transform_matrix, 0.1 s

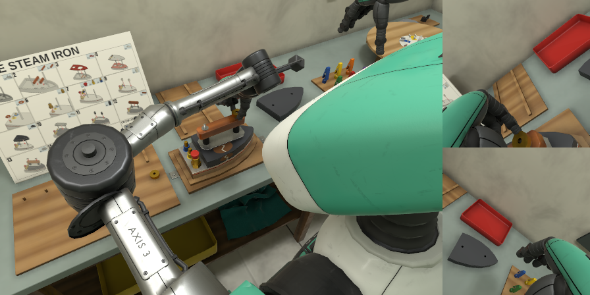R 381 -416 303, 0 0 -100, 98 -20 0, 96, tips 15 -12 123, 21 106 124, 4 106 125, -13 107 122, -28 104 102. L 501 -139 152, 5 -2 -100, -98 19 -5, 9, tips 15 -30 124, 15 -63 125, 7 -45 63, -10 -41 57, -22 -41 51. Base. Camera 73 240 655, 53 -40 -75, -63 -78 -2
right matrix: 0.205 0.979 0.000 0.381 0.979 -0.205 -0.002 -0.416 -0.002 0.000 -1.000 0.303; gripper: 0.096; thumb: 0.015 -0.012 0.123; index: 0.021 0.106 0.124; middle: 0.004 0.106 0.125; ring: -0.013 0.107 0.122; little: -0.028 0.104 0.102
left matrix: -0.188 -0.981 0.047 0.501 -0.982 0.187 -0.019 -0.139 0.009 -0.050 -0.999 0.152; gripper: 0.009; thumb: 0.015 -0.030 0.124; index: 0.015 -0.063 0.125; middle: 0.007 -0.045 0.063; ring: -0.010 -0.041 0.057; little: -0.022 -0.041 0.051
base: 0.000 0.000 0.000

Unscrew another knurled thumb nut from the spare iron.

right matrix: 0.205 0.979 0.000 0.381 0.979 -0.205 -0.001 -0.416 -0.001 0.001 -1.000 0.303
left matrix: 0.345 -0.937 0.050 0.501 -0.939 -0.345 0.017 -0.139 0.001 -0.053 -0.999 0.153; gripper: 0.000; thumb: 0.016 -0.047 0.118; index: 0.018 -0.046 0.119; middle: 0.007 -0.045 0.062; ring: -0.010 -0.043 0.056; little: -0.021 -0.041 0.051
